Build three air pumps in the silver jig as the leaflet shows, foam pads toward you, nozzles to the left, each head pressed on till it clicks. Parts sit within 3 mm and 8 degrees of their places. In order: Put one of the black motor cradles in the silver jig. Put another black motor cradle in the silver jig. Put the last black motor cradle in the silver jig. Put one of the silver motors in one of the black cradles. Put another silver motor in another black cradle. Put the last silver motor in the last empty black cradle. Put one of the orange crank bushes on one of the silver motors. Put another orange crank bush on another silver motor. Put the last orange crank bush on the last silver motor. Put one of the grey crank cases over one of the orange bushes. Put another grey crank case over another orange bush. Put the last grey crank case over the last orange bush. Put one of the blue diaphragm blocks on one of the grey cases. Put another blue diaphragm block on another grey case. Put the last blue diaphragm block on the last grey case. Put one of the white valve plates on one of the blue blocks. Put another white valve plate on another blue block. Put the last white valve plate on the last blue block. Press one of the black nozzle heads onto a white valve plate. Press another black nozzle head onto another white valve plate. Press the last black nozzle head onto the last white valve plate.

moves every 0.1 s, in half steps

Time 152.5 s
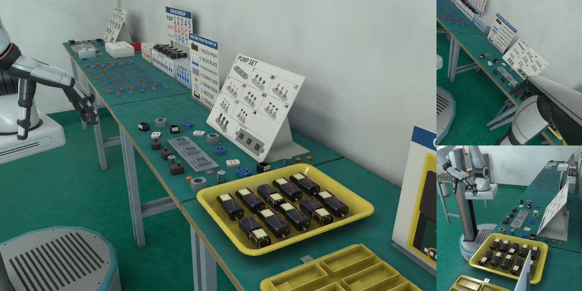C524 R397581480500600500575500567136t521485675i530648677m506649678r482650673l460647646e333489544

R499498502
Ri499500500m500497500
Ri497500500m500473498r500485502l500497502
Ri494500500m501438479r501441491l502469509
Ri493500499m502425446r502417458l509424494
Rm503447440r503432425l510415454
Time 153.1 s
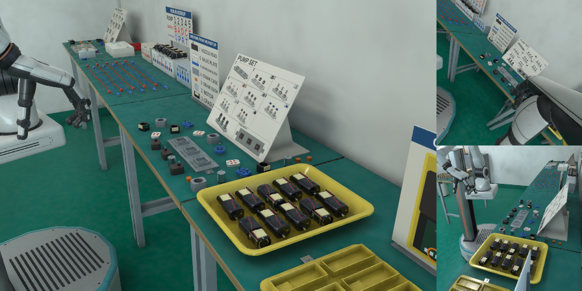C524 R397581480500600500575500567109t521484675i524647677m507583652r483586659l464605654e333489543

Rm502479459r502471437l506449436
Rm501496485l501487453
Rm500499492l500502483
Rm500500494r501500497l501500495
R510498507497502503500l501500497
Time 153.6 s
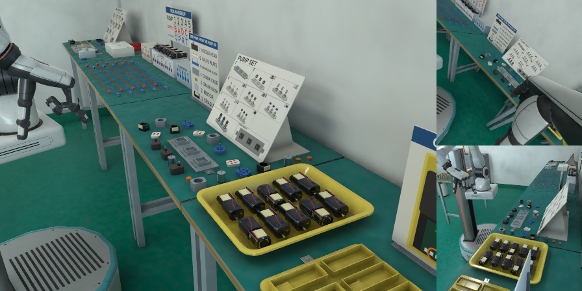C524 R397581480500600500575500567097t521484675i522643678m509562609r485557596l469554589e333489544

R526496512494508507500l501500497
R541494516491516510500
R555492520488522513500l500501498
R554490516488528511500
R543490509490532505500
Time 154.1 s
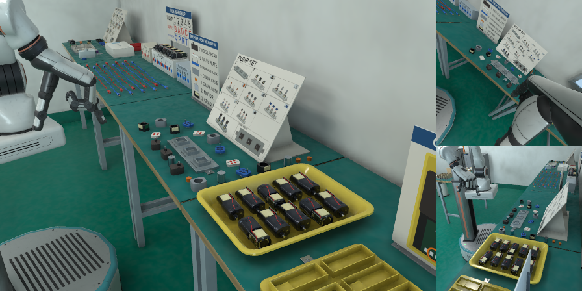C524 R408580484488599494584513553097t521484675i522643678m509562606r486557594l470555585e335488549

R532490499491534502500
R523488492490534497500
R514488487493534494500
R509488484494534492500
R508488481494534492500
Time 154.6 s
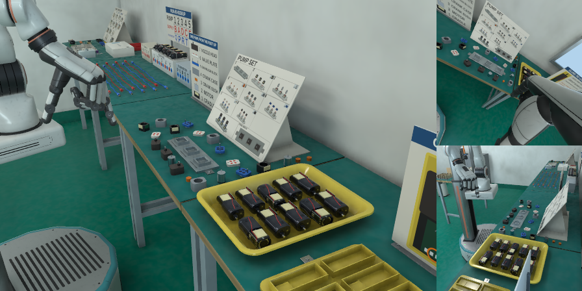C524 R414578481487599493596515522097t521484675i522643678m509562606r486557594l470555585e332486554

R506490481496536491500
R504490480496534491500
R502490480498534493500
R502488478498534493500
R502488478498536493500
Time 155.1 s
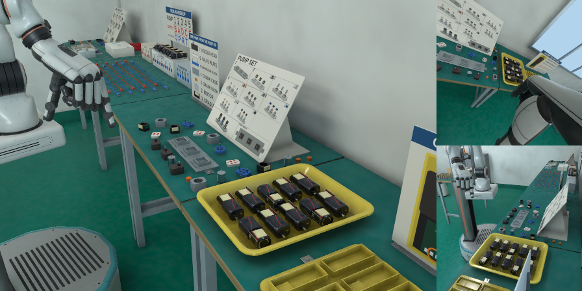C524 R416575475491600495599508489097t521484675i522643678m509562606r486557594l470555585e329485558

R500490477498534493500
R500490477498534493500
R499490475500534494500
R497490474500532494500
R497490476500530494500
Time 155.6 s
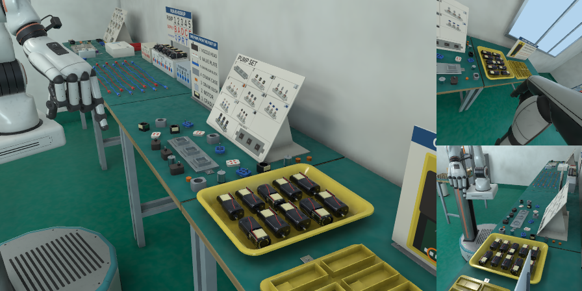C524 R417573468496600499590503457097t521484675i522643678m509562606r486557594l470555585e328485560

R495490480500526494500
R496494484501520496500
R496496491501512498500
R497498495498506499500
R498498499498502499500
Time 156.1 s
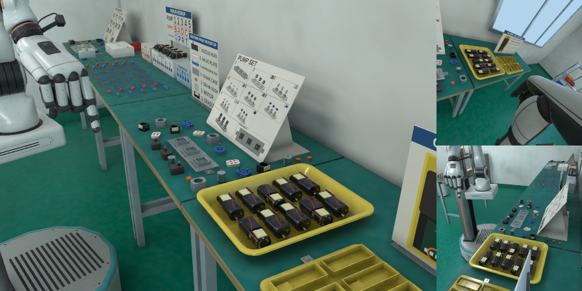C524 R416571464500600500582500443097t521484675i522643678m509562606r486557594l470555585e327485560

hold
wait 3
R499498504
hold
hold
hold
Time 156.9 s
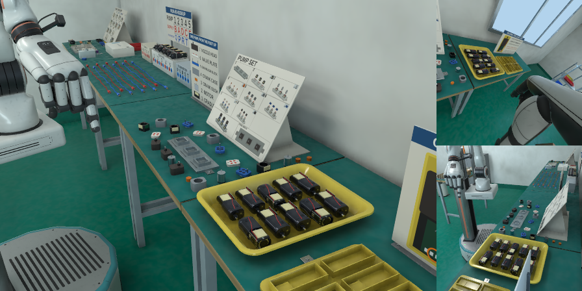C524 R416571464500600500582500443097t521484675i522643678m509562606r486557594l470555585e327485561

B500498500
B499493500
R501498502 B498486500
B496478500
B495471500
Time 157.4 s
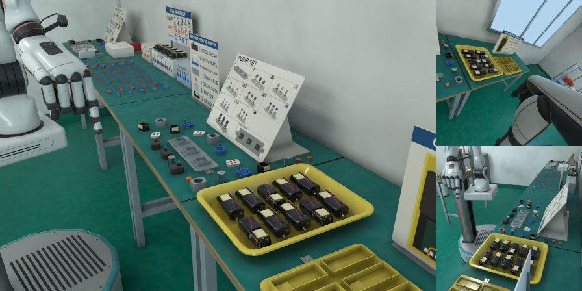C524 R420571458500600500582500443097t521484675i522643678m509562606r486557594l470555585e330485556

B494465499
B494458499
B493453500
B492448500
R500500500 B491444500
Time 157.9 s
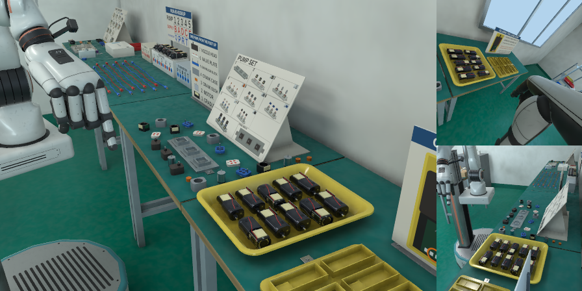C524 R434571436500600500582500443097t521484675i522643678m509562606r486557594l470555585e343485536

B490439499
B490436499
B490433500
B489431500
B489430499
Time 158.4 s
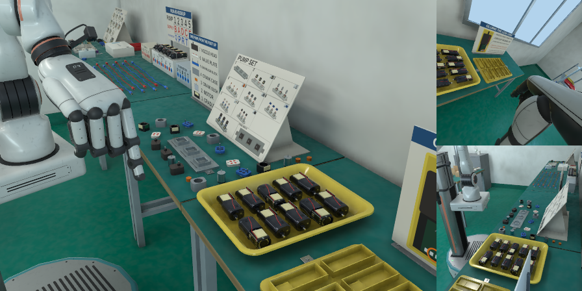C524 R454571405500600500582500443097t521484675i522643678m509562606r486557594l470555585e363485505

B489430499
B489431499
B489432500
B489432500
B490435499
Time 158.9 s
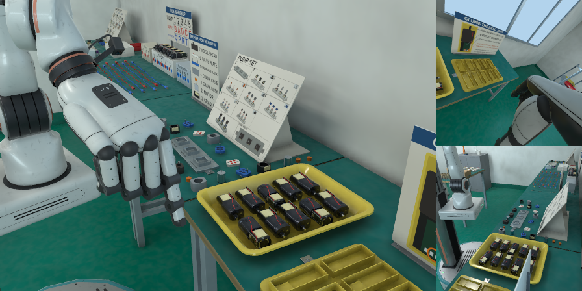C524 R474571373500600500582500443097t521484675i522643678m509562606r486557594l470555585e384485473

B490438499
B491443500
B492448500
B492452499
B493457499
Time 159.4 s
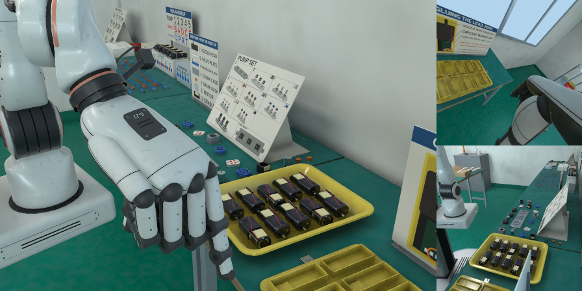C524 R490571347500600500582500442097t521484675i522643678m509562606r486557594l470555585e401485446

B494464500
B496470500
B497477500
B498484500
B498491500
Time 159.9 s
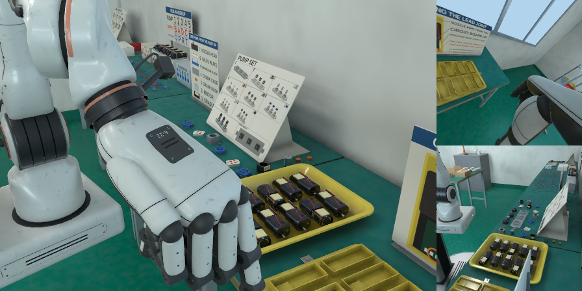C524 R497571336500600500582500442097t521484675i522643678m509562606r486557594l470555585e409485434

hold
hold
hold
hold
hold
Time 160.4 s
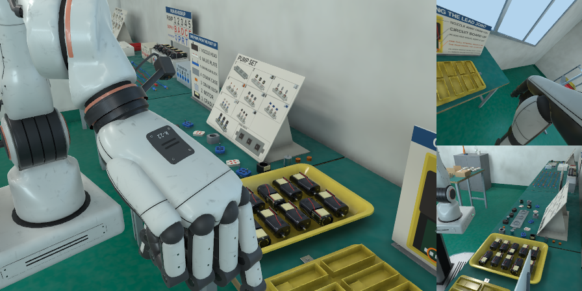C524 R497571336500600500582500442097t521484675i522643678m509562606r486557594l470555585e409485433

R499504502
R499514502e500516500
R499528502e500532500
R499538502e500540500
R499544502e500540500
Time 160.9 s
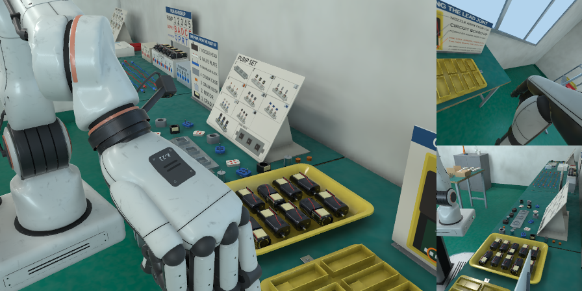C524 R497578335500600500582500442097t521484675i522643678m509562606r486557594l470555585e409490433

R499550502e501542498
R499544502e500542500
R499540502e500542500
R499538502e500542500
R499538502e500540500
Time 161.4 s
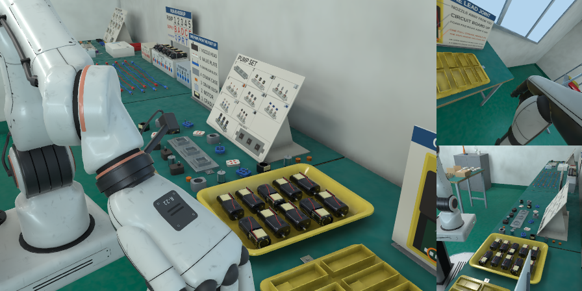C524 R497591335500600500582500442097t521484675i522643678m509562606r486557594l470555585e409502432

R499538502e500540500
R499540502e500540500
R499540502e500542500
R499540502e500542500
R499540502e500542500
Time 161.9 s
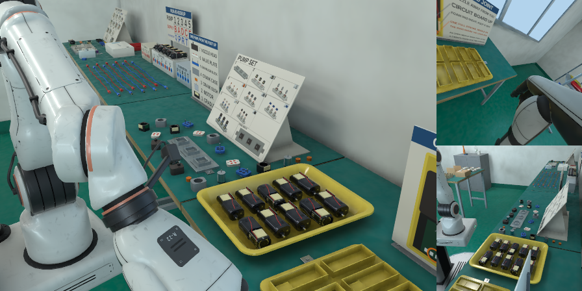C524 R497602335500600500582500442097t521484675i522643678m509562606r486557594l470555585e409513432

R499538502e500542500
R499540502e500542500
R499536502e500540500
R499530502e499540502
R501520502e499532502
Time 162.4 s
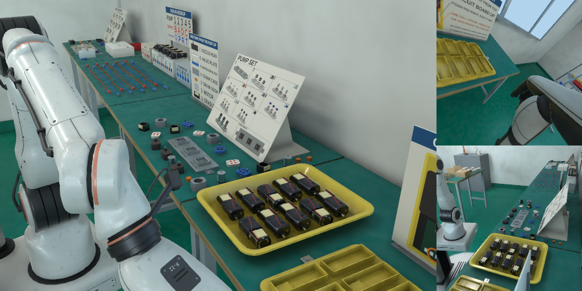C524 R497612336500600500582500442097t521484675i522643678m509562606r486557594l470555585e409525433

Re499516502
hold
hold
hold
hold
R501502525500496500500t500503501i500499500
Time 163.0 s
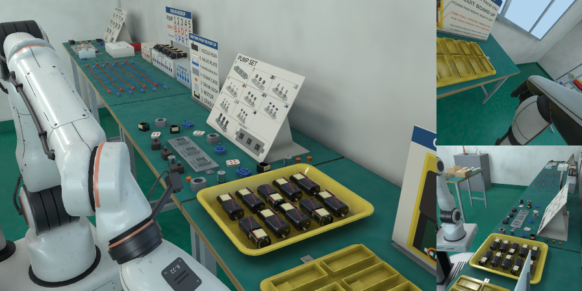C524 R497613336500600500582500442097t521484675i522643678m509562606r486557594l470555585e409527433

R504502551500492500500t500508501i500493500
R506502579499488502500t500511501i500492499
R509504598499486502500t500512500i500492499
R510506607501484502500t500512500i500491499
R511506612501482502500t500512500i500488500
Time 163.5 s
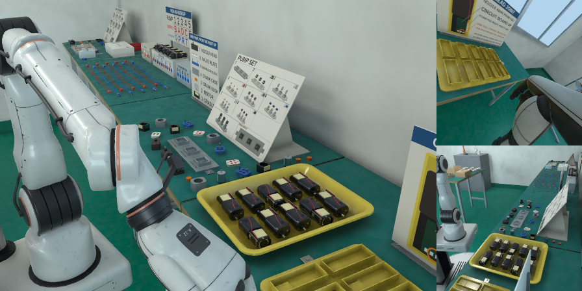C524 R499614357499600499588500452074t522500677i522630678m509562606r486557594l470555585e401526444

R511506612501482502500t500513500i500487500
R508506609503484503500t500512500i500487498
R510508609503484503500t500511500i500487491
R510508609503484503500t500509497i500488484
R510506609505482504500t500509491i502488482
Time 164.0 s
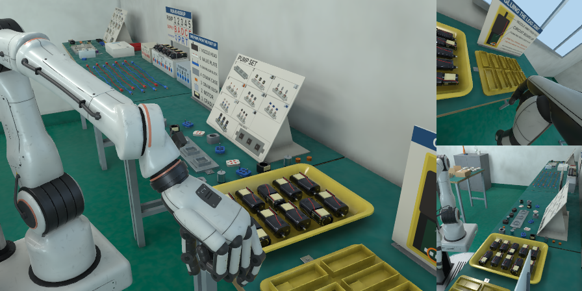C524 R502616387496600498594503466044t522519676i522606668m509562606r486557594l470555585e388528452

R510506609505482504500t501510483i502492489
R508508609503484503500t500506487i501497495
R507508610503482503500t500504489i500499499
R507508610505482506500t501505494
R507508610505482506500t501504496i500499500
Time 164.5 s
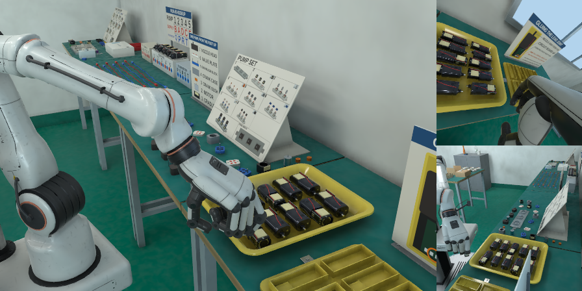C524 R503618417493600498598507482028t523531657i524598656m509562606r486557594l470555585e378530449

R505508610505484506500t501504498
R503508609505484504500t500499501i500499500
R499508610505484504500t500502501i501495499m500500497r499501498l501501498
R494506607503484503500t500502499i500499500m500500499r499500500l501500500
R495504576504488501500i500501500m500500501
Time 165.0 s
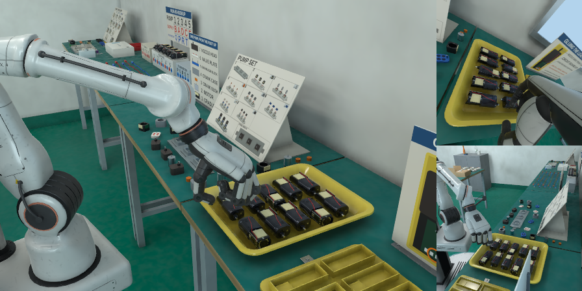C524 R503620446489599497599511497023t523535656i524595656m509562604r486557593l470556584e376530440

R497500530r500500501
Rm500500501
hold
R502500501502500501500
hold
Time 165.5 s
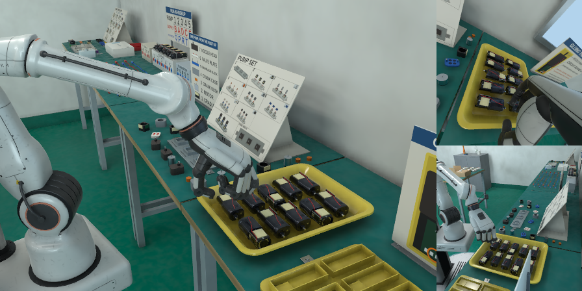C524 R503620450489599498599511500023t523536654i524598656m509562606r486557594l470555585e376530439

R503500503
R514502517502496501500t501503500i500498500m500500498r500500499l500500499
R528504533503492503500t501501500i500499500m500500499r500501500
R542506556505486504500t500502500i500498500r500500499
R551506573508482500500t500499500i500500501m500500501r500500501
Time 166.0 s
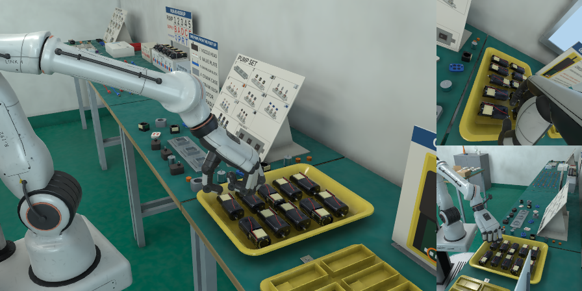C524 R508621458487599499599513506020t524537654i524596656m509562604r486557594l470555584e385528439

R555506583509482498500i499500500
R552506586511480499500i500501500l500500501
R551506588511480497500
R549504589512480495500
R549504589512480493500i500499500l501500500
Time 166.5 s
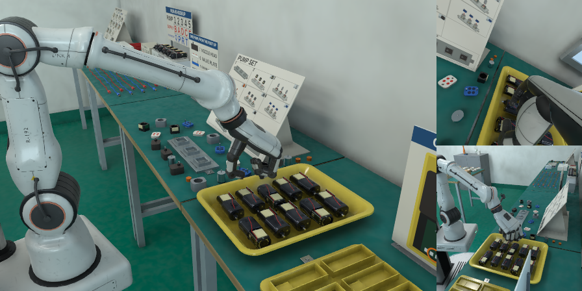C524 R523623482487599504596512526022t524537654i524597657m509562605r486557594l469555585e405526441

R551504590512480493500r500500499
R549504587512480495500
R549504589514480494500
R549504587514480494500
R548504585512482493500
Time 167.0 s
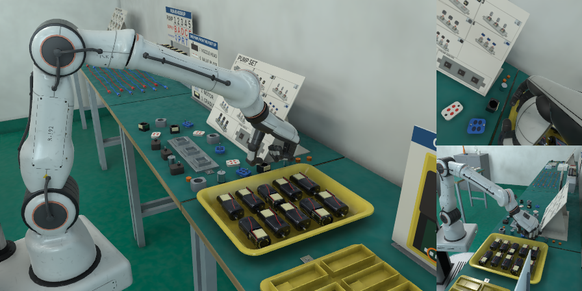C524 R537625507489599510589505545021t524536654i524596657m509562605r486557594l470555585e424529448

R540504570510486495500
R529504552508488494500
R513506527
R502510507505500497500
R499510498
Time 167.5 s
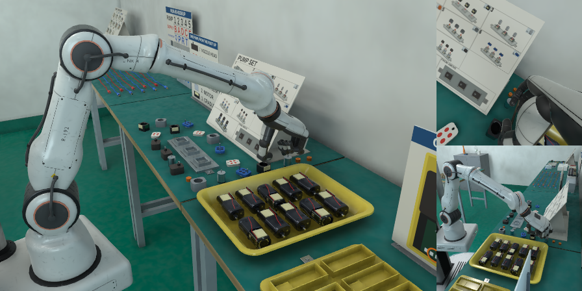C524 R543627519490599514585501553021t524536654i524596657m509562605r486557594l470555585e433532452

R499508498
hold
hold
hold
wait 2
R499496498
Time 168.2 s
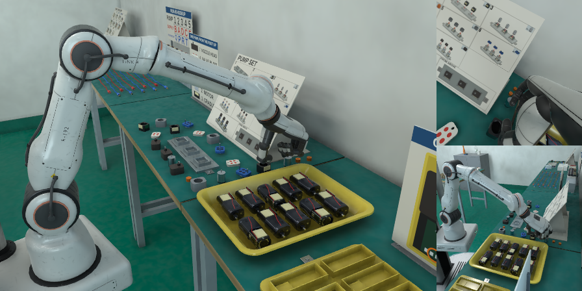C524 R543628519491598515585500553021t524536654i524596657m509562605r486557594l470555585e433532452

R497496495
hold
hold
hold
R478500496t500497501i500503500
R459504492500498500500
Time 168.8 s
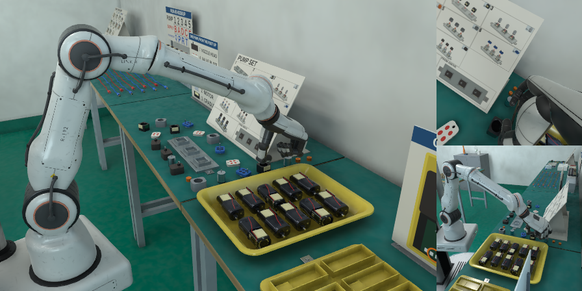C524 R542628518490598515585500553022t524536654i524597657m509562605r486557594l470555585e431531452

R455512491
R463524491
R476528495
R490524497
R498514499
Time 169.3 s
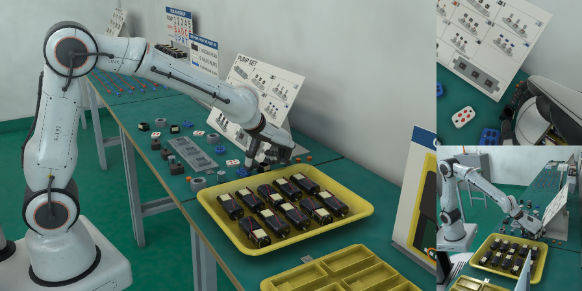C524 R534634517491598515584500554026t524534655i524599657m509562605r486557594l470555585e427530450

hold
hold
R499498498t500506500i500497500
Rt500508500i500495500
Ri500495500
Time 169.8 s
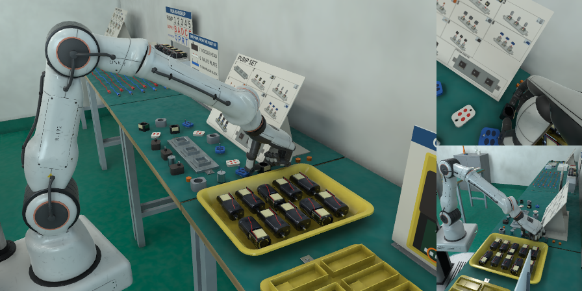C524 R534635516490598515584500554018t524540655i524596657m509562605r486557594l470555585e427530450

Ri500495500
Rt500498499i500497499
Rt500504497i501493497m500500497r500501497l500501497
Rt501510496i502489495m500499495r500500496l501500496
Rt501512496i502489495r500500496l501501496
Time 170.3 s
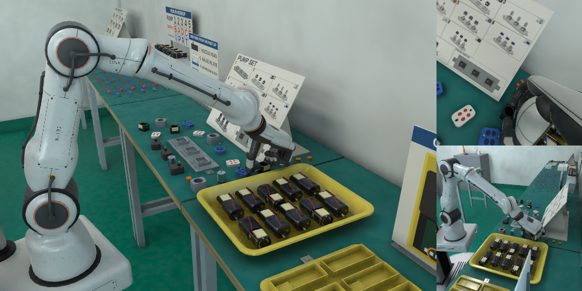C524 R534635516490598515584500554015t524540654i524592656m509561601r486557591l470556581e427530450

Rt502513496i502488496m500500495r500500496l501501496
Rm500500495r500500496l501501496
Rm500500496r500501496l500501497
Ri502488495m500500496r500501496l500501497
Rm500500496r500501496l500501497
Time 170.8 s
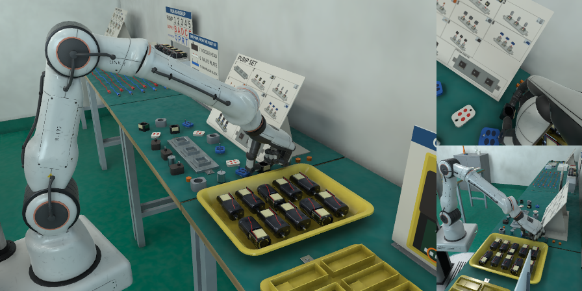C524 R534635516490598515584500554015t524541654i524592656m509561594r486558584l470558576e427530450

R498494499m500500496r499501496l500501497
R498478499500502500500m500501497r499501497l500501497
R494460500500506500500
R483456501498516499500m500502498r500502498l500501499
R472462502496526501500
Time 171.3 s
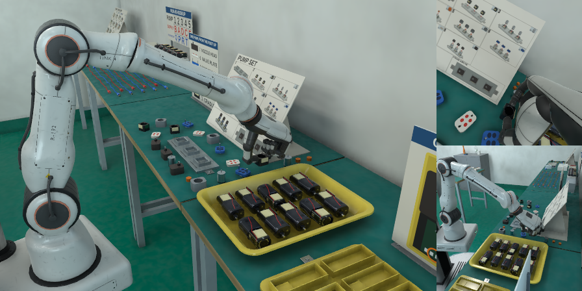C524 R531627517492599515589501546016t524541654i524592656m509563590r486560580l469559572e423528449

R467476505496530501500
R467488507496532499500
R464496508496532499500
R466496511496530499500
R466498511496532501500
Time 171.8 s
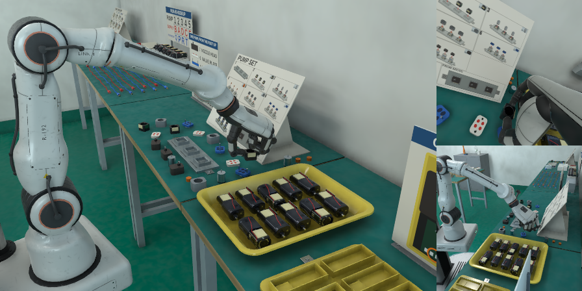C524 R523625519497599515599501517016t524541654i524592656m509564589r486560580l469560572e412527446

R464500510496534501500
R462500510496534499500
R462498510496534499500
R462500510496534499500
R464500510496534499500
